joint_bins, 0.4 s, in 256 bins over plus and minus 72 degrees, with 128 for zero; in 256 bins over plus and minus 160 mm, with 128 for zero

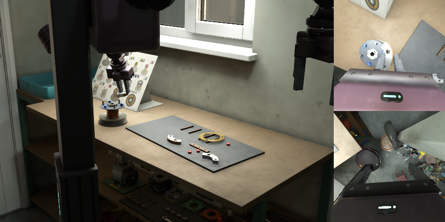R joints 147 4 125 116 31 36 148, 343 -493 1228, 0 0 -100, 0 -100 0, 110. L joints -47 21 54 103 -58 -40 74, 186 592 961, 23 25 -94, 73 -68 0, 23. Torso joints 940. Base. Camera -236 -1201 1466, 31 90 -31, 94 -33 0

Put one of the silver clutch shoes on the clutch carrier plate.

128 128 128 128 128 128 128 255 125 128 127 120 134 139 109 0 128 128 128 128
